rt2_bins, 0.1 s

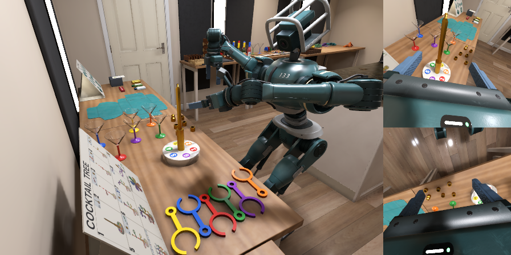R 390 -139 283, 0 0 -100, 0 100 0, 110. L 565 156 286, 40 -84 -37, -90 -43 -2, 110. Base. Camera 853 857 566, -29 -84 -46, -94 33 -2

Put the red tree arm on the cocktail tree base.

0 128 128 128 128 128 128 0 128 128 128 128 128 128 0 144 128 130
